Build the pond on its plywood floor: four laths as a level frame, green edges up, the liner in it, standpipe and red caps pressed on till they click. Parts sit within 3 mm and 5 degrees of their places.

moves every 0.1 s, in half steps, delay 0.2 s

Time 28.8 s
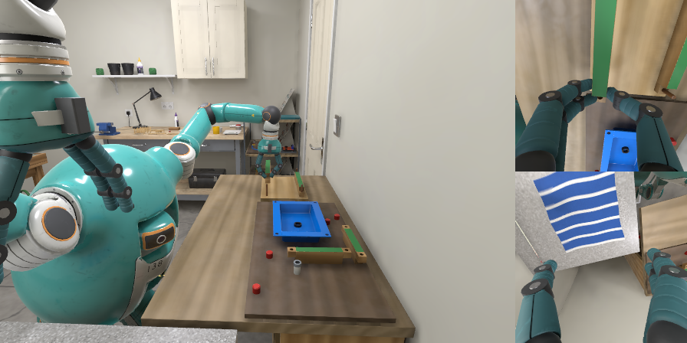C518 R451536315500600499524501597126t500425646i512574647m488574647e383505308 L509588516495600505600505498012t500514644i512483646m488487645e446531548

L500510500
L500510500
L501512501t500484494m500517492
L501500501
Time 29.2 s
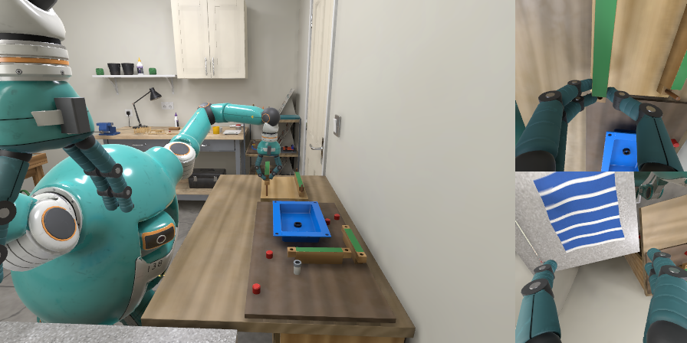C518 R451536315500600499524501597126t500425646i512574647m488574647e382505308 L509590515495600505600505498012t500514644i512483646m488487645e446531548

hold
hold
Lt500482492
hold
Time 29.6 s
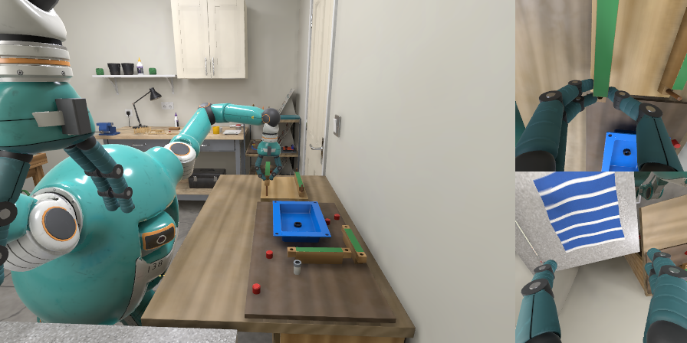C518 R451537315500600499524501597126t500425646i512574647m488574647e383505308 L509590515495600505600505498012t500515645i512484646m488487645e446531548

hold
Lt500483492i500518492m500515492
L500502503
L500504503
L500506503
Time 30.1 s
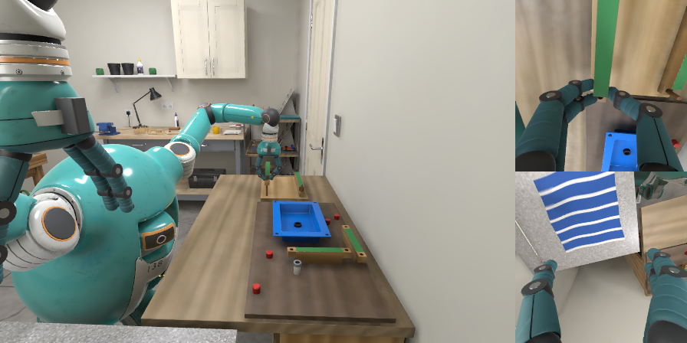C518 R451536315500600499524501597126t500425646i512574647m488574647e382505308 L509590515495600505600505498012t500515645i512484646m488487645e446531548

L500508503
hold
hold
L501518504
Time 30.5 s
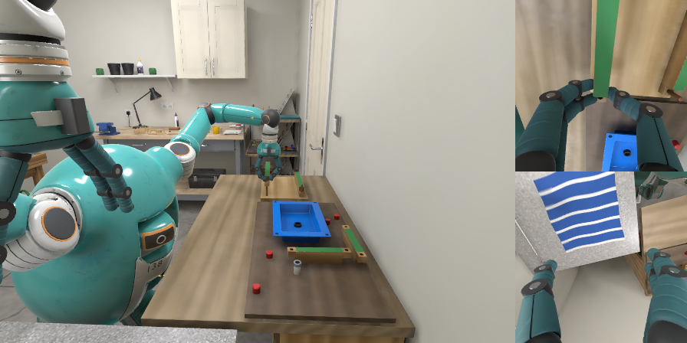C518 R451537315500600499524501597126t500425646i512574647m488574647e383505308 L509591515495600505600505498012t500515645i512484646m488487645e446531548

L501534504
L500544506
L500546506t500482492i500520491m500511496
L496542501i500522490m500496505
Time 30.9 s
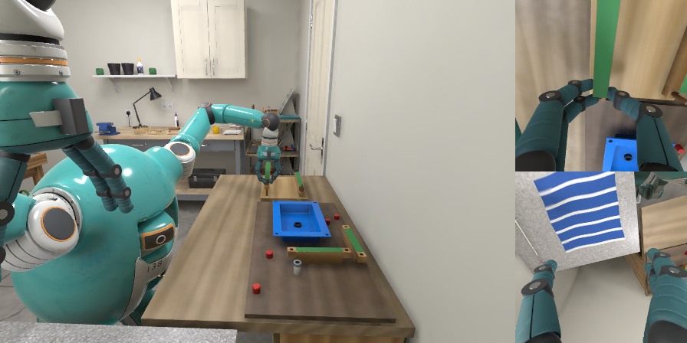C518 R451537315500600499524501597126t500425646i512574647m488574647e382505308 L509596516496600505600504498003t500514644i512484646m488503636e446531548

L492540500t500485494i500513496m500495505
L494540500t500495498i500504499m500496503
Lt500501500i500499500m500496502
L494536500t500502500i500498500m500493504
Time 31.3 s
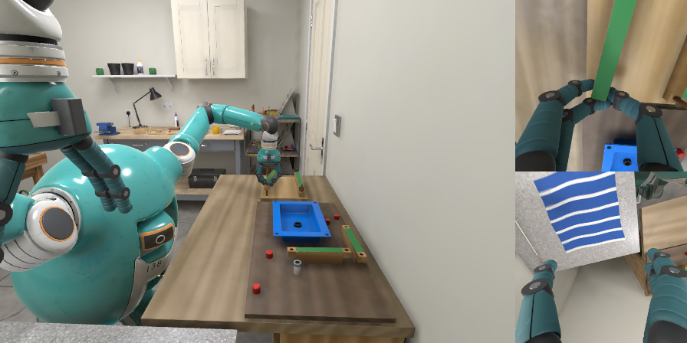C518 R451537315500600500524500597126t500425646i512574647m488574647e383505308 L509598516497600505600503499001t500514644i512484646m488508632e446531548

L496530499500500503500t500502500i500497500m500489508
Lt500503499i500496500m500486510
Lt500506500i500495500m500472518
Lt500507501m500468519
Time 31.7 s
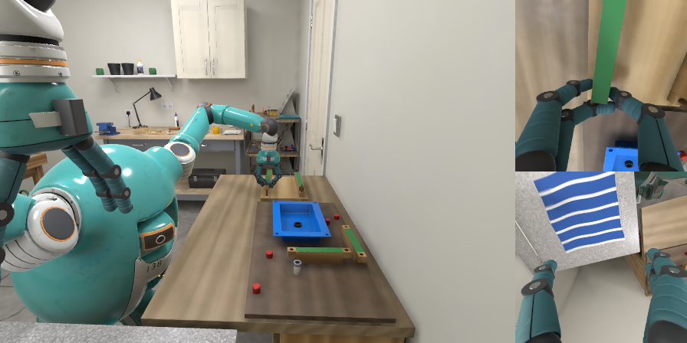C518 R451537315500600500524501597126t500425646i512574647m488574647e383505308 L508599516497600504600503499005t500518644i512481646m488511626e445531548

Lt500505501m500456522
L496526499t500502501i500499501m500456521
Lm500446522
Lm500441520
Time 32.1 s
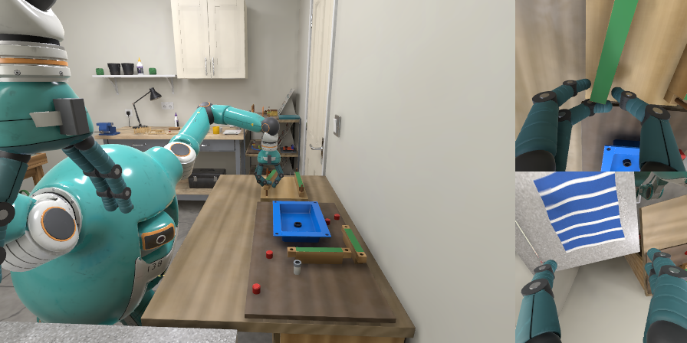C518 R451537315500600499524501597126t500425646i512574647m488574647e383505308 L510598516497600504600503499016t500524645i512477646m488505630e446531548

Lm500437517
Lm500435513
Lm500433511
Li500502499m500432509
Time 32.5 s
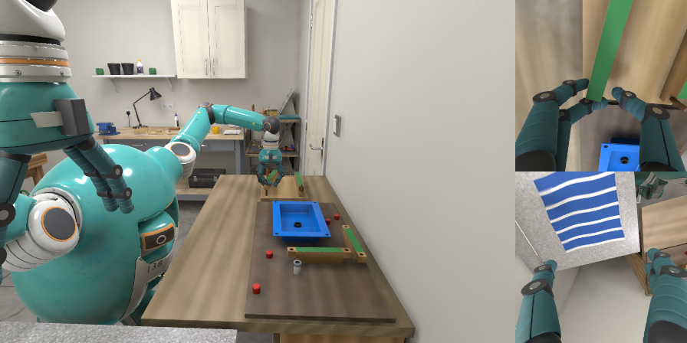C518 R451537315500600500524501597126t500425646i512574647m488574647e383505308 L511597516497600503600503499019t500524646i512476647m488501636e446531548

Lm500434509
Li500505498
Li500508498
Li500511497
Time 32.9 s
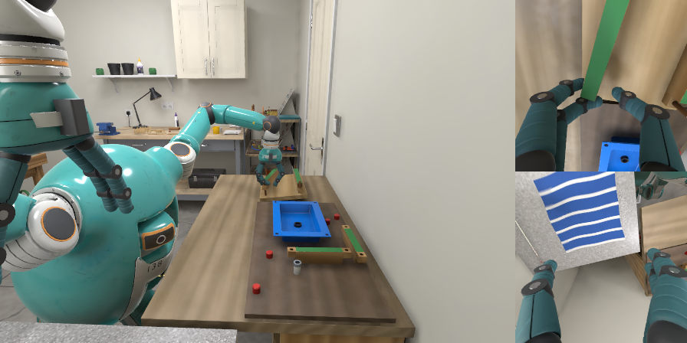C518 R451537315500600500524501597126t500425646i512574647m488574647e383505308 L510597516497600503600503499025t500524646i512470648m488493638e446531548

Li500513497
L501502501500500500500t500501500m500440506
Li500515496
R500498503 L497508503i500519495
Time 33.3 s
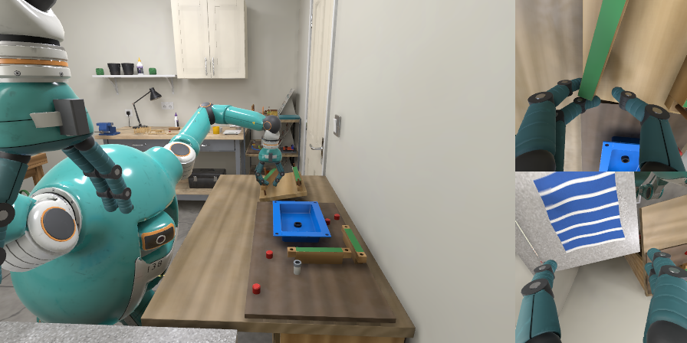C518 R452537315499600500524501597126t500425646i512574647m488574647e383506308 L511595516496600501600504500035t500525646i512465649m488479644e447532548

Li500521495m500456500
Li500523494m500458500
L492512503t500503500i500521494m500456499
L499498504501500499500i500522493
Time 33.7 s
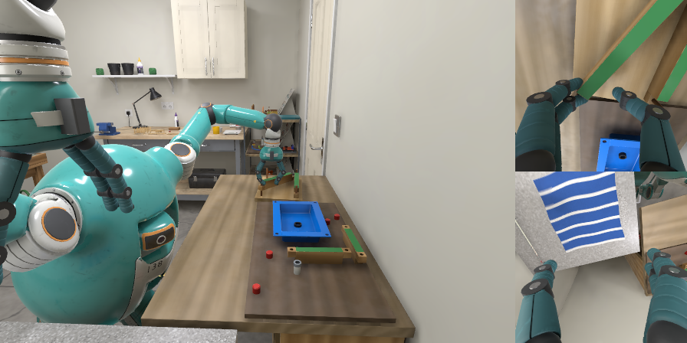C518 R451537315500600499524501597126t500425646i512574647m488574647e382505308 L511595516496600502600504500037t500525646i512466648m488475645e447531548

L507478504499500496500i500523493m500457500
L510466504497500494500i500526492
L507468499496502496500i500525492m500479499
L504466499497502497500i500510496m500524501
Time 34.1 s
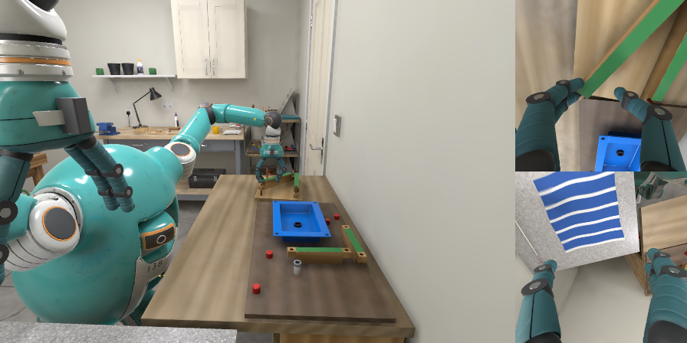C518 R451536316500600499524501597126t500425646i512574647m488574647e383505308 L512591517498600501600502501051t500528646i512479644m488440647e446531548

R501502499 L501464504497504497500i500490504m500534502
L507470524497512497500i500484506m500531500
L514480545497522497500i500485505m500517499
L520492556499530499500
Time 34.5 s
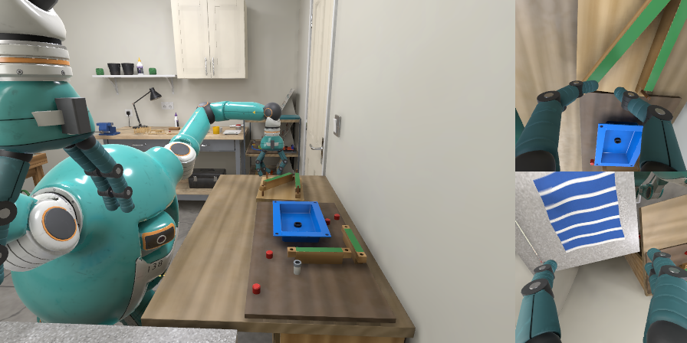C518 R451536315500600499524501597126t500425646i512574647m488574647e382505308 L514583520501600498600499494038t500528646i512479645m488468648e444530548

L524500561501534499500
L524502564501536499500
L524502564501536499500
L524502561501534499500
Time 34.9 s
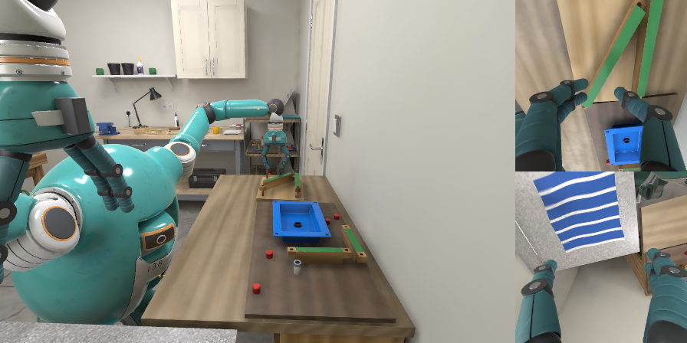C518 R451537315500600499524501597126t500425646i512574647m488574647e382505308 L518583531501600497596498472038t500528646i512474646m488472647e445531548

L523504556503530500500
L516504544503524500500
L510502530501516499500
L504500516501508499500
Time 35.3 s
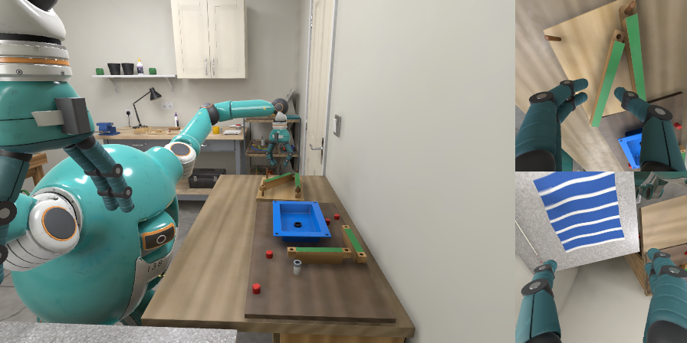C518 R451537315500600499524501597126t500425646i512574647m488574647e382505308 L523583543500600498588499452038t500528646i512474646m488472647e448532548

hold
hold
hold
L501500501
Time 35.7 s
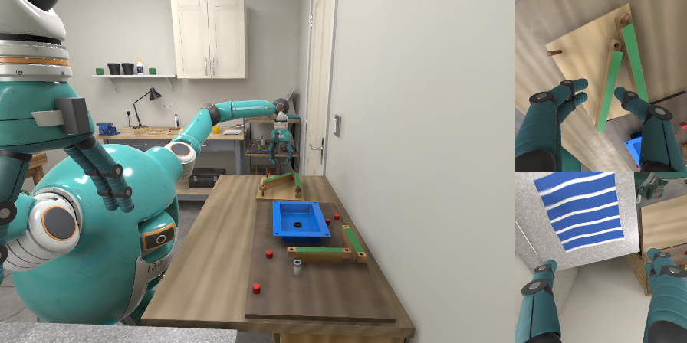C518 R451537315500600499524501597126t500425646i512574647m488574647e382505308 L524583545501600498586498449038t500528646i512474646m488472647e449532548

hold
hold
L503512492497506503500
L508526483496512504500
L511536477496514507500
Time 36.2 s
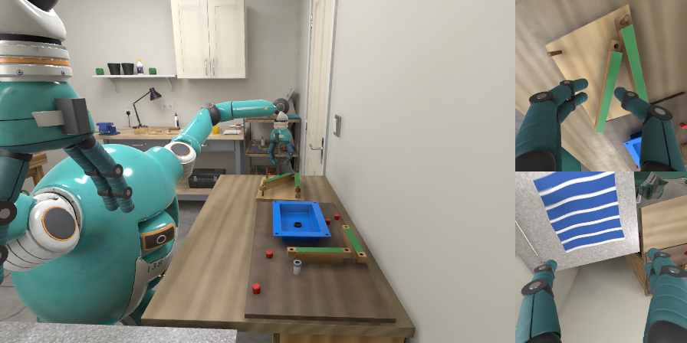C518 R451537315500600499524501597126t500425646i512574647m488574647e383505308 L524583545501600498586498448038t500528646i512474646m488472647e449532548

L511540477496514507500
L508542483496510504500
L504542490497506503500
L501536496
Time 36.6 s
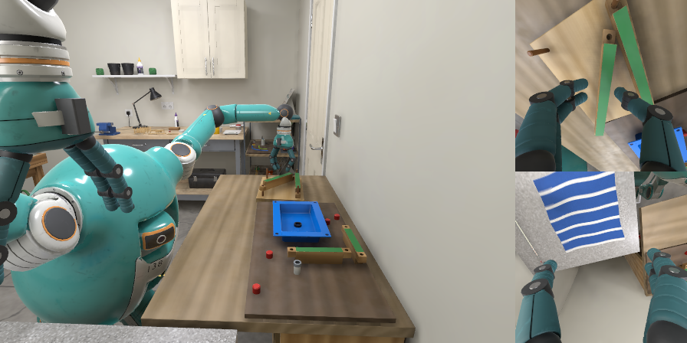C518 R451537315500600499524501597126t500425646i512574647m488574647e383505308 L526592540495600495580500440038t500528646i512474646m488472647e454535547

L500528500
L500516500
hold
hold
